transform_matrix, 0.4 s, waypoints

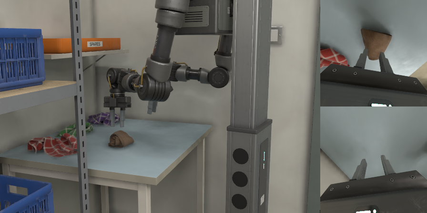R 424 -127 882, 17 3 -98, -16 99 0, 42. L 419 158 871, -6 13 -99, -98 -18 3, 34. Base. Camera -557 1397 1236, 51 -84 -18, -85 -52 -1
right matrix: -0.972 -0.157 0.173 0.424 -0.155 0.988 0.027 -0.127 -0.175 -0.001 -0.985 0.882; gripper: 0.042
left matrix: 0.169 -0.984 -0.059 0.419 -0.976 -0.175 0.132 0.158 -0.140 0.035 -0.990 0.871; gripper: 0.034
base: 0.000 0.000 0.000

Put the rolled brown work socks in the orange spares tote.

right matrix: -0.972 -0.157 0.173 0.424 -0.155 0.988 0.027 -0.128 -0.175 -0.001 -0.985 0.881
left matrix: 0.160 -0.987 -0.020 0.412 -0.978 -0.162 0.134 0.156 -0.136 -0.002 -0.991 0.873
